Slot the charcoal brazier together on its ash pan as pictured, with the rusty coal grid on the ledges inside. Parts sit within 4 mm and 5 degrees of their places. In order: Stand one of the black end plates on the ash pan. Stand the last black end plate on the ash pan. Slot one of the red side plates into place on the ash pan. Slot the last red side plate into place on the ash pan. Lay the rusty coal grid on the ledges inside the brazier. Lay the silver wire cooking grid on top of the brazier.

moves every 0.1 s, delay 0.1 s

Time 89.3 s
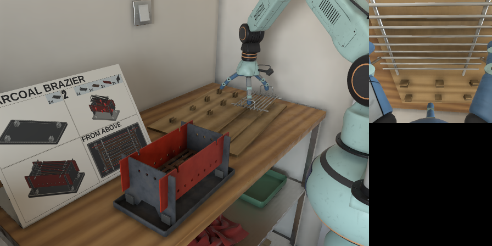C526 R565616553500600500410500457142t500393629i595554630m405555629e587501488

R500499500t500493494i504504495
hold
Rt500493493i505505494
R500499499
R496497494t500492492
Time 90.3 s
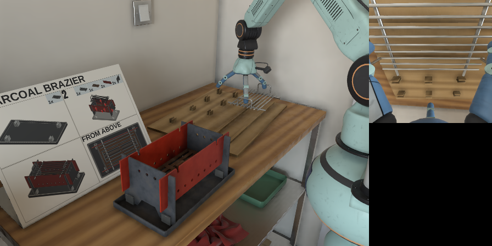C526 R558612543500600501410500457142t500393628i595555630m405555629e584494481

R475484456
R475485456499500499500t500490490i506506492
R475485456
R474484456499501499500i506507491
R475484457t500490491
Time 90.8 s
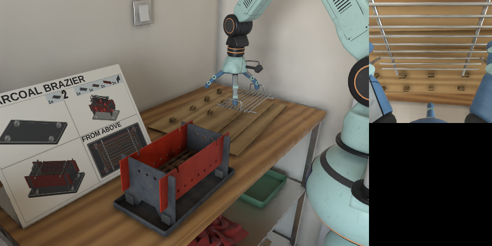C526 R545605519500600501409501458142t500392627i594554630m405555629e580484465

R475483457i507507491
R475484457499500500500t500490491
R474485457i508508489
R474486458499501500500
R474487457
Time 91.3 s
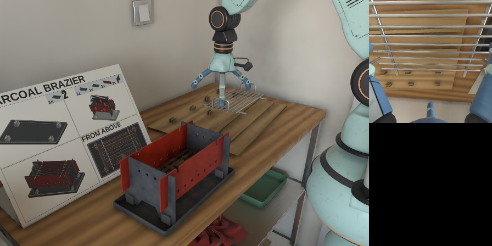C526 R530596495501600501409501459142t500391627i597556627m405555629e578476451

R473488457
R472489457i504502494
R472490457499500500500i504501494
R473491457t500493492i503501494
R472491457i503500494
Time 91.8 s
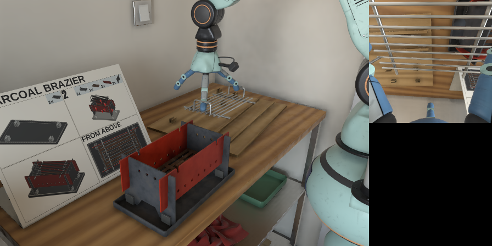C526 R516590472501600501408501460142t500390627i597558626m405555629e575474440

R472491456499501500500i502500494
R472491457i503501492
R472491456i504502490
R473491456i506503488
R473491457499500499500i507504486
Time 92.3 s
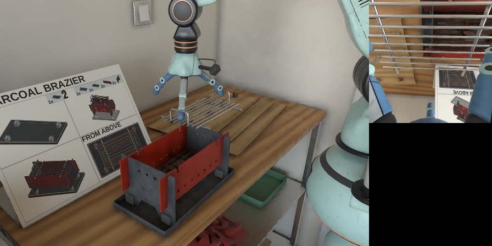C526 R500585448501600501408501461142t500391627i597556628m405555629e570475431

R475492460i508505485
R477493463499500500500i507505485
R483494472i506504487
R489495482t500491491i503503489
R494498491i502503490
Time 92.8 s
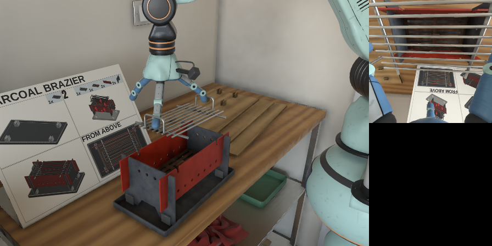C526 R488581427502600501408502462142t500392627i602558622m405555629e563478424

Ri502503490
R500499500i502503490
Rt500490491i502503490
Ri503503490
Ri503503490
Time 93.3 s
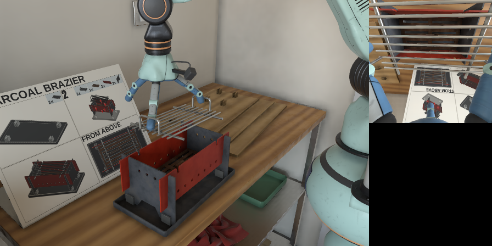C526 R486581425502600500408502461142t500392627i602558622m405555629e562478423

Ri503503490
Rt500492491i503503490
R501504500500501499500i503503489
R501511500501501499500i503503490
R502518499502500498500t500492492i503503490
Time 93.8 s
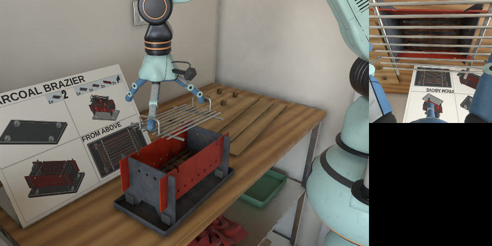C526 R486582425502600500408502462142t500391627i601558623m405555629e562479423

R502521498503500497500i503503490
R502521499503500497500i503503490
R502517499502500498500i503503490
R502511500501501499500i503503490
Ri503502490
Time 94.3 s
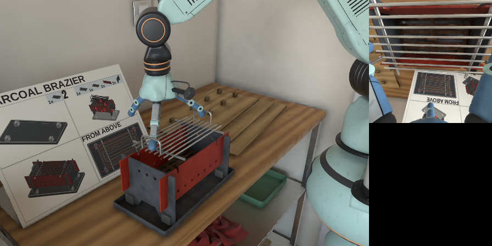C526 R487592424506600505408507462142t500392628i601559622m405555629e556483422

R500500500500500500500i503502490
Rt500492492i503502490
Ri503502490
Ri503502490
R500500500i503503490
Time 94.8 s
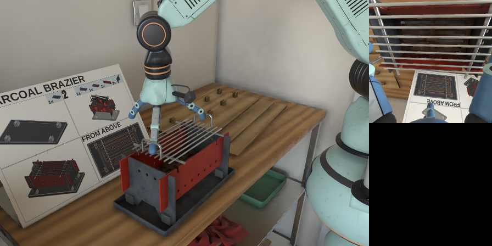C526 R487594424506600506407507463142t500392628i602559622m405555629e556483422

R500503500i503503490
R500505500i503503490
R500505501i503502490
R500505501i503502490
R500506500i503502490
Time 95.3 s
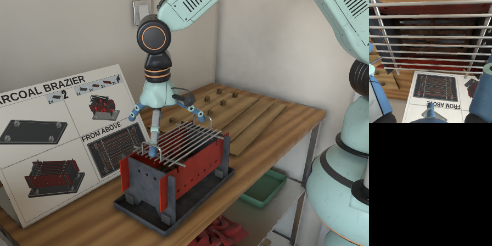C526 R487596425506600506407507463142t500392627i602559622m405555629e555484422

R500506500i503503490
R500506500i503503490
R501507500i503503490
R501507500i503503490
R500504500i503503490
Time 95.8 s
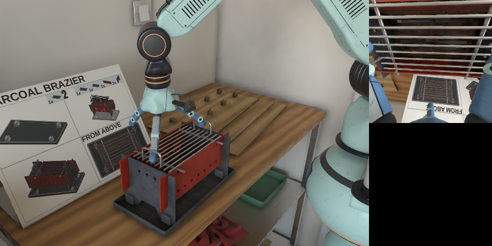C526 R487600425506600506407507463142t500392627i602559622m405555629e553485422

Rt500493493i502502491
Ri502502491
Ri502501491
Rt500497496i498499497m502498502
R500498500t500507506i487492511m508495506
R500496500t500508505i484490515m512493509
R500495500t500517510i474484520m523487515
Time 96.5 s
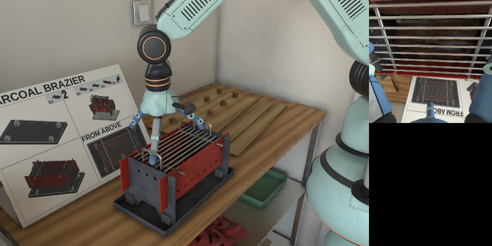C526 R487600425506600506407508463142t500393628i600558624m408553631e553485422

R500495500t500524512i465480519m533481515
Rt500523511i464480515m532482511
Rt500496500i499500500m490506494
R501503501t500486495i508504495m477513489
Ri512507493
